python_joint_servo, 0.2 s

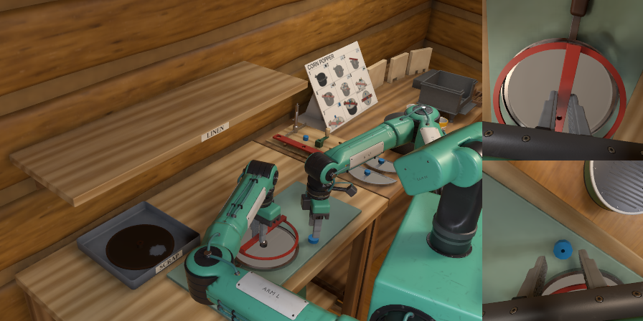R joints 103 70 -107 133 -90 83 -150, 415 -304 64, 0 1 -100, -54 84 0, 46. L joints 86 -7 -86 75 85 -93 -19, 538 -185 69, 0 0 -100, 98 -20 0, 15. Torso joints 526. Base. Camera 47 826 1010, 41 -75 -52, -87 -49 1
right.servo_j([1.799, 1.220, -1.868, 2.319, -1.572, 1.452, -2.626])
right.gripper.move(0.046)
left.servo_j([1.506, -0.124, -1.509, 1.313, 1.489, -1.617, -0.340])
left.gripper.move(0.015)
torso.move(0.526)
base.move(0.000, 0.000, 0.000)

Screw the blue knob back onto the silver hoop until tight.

right.servo_j([1.785, 1.218, -1.874, 2.318, -1.587, 1.440, -2.665])
right.gripper.move(0.041)
left.servo_j([1.486, -0.123, -1.522, 1.314, 1.472, -1.602, -0.339])
left.gripper.move(0.008)
